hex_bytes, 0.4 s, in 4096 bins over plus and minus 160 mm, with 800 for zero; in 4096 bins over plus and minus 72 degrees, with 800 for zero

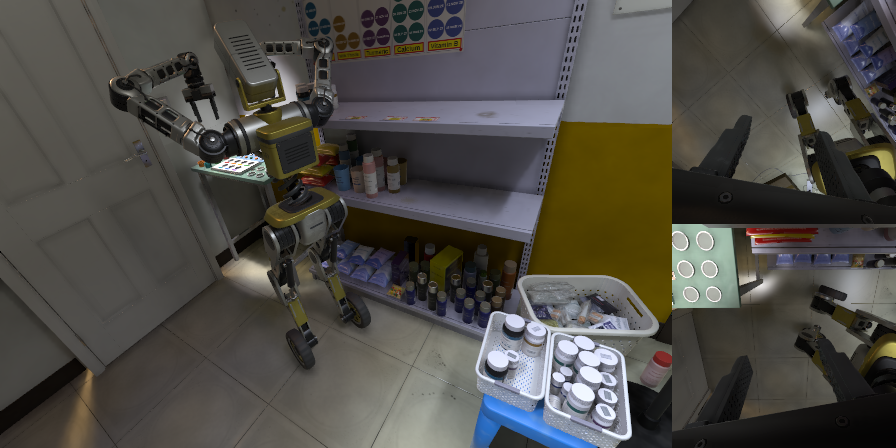R -351 248 1483, 0 100 0, 93 0 -37, 64. L -568 248 1325, 0 100 0, 100 0 7, 62. Base. Camera 1448, -8 53 84, 99 15 0

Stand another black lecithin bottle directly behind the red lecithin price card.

7FC7F87FA8008008006A47FD7FB80180080080070B3DA7C38C5
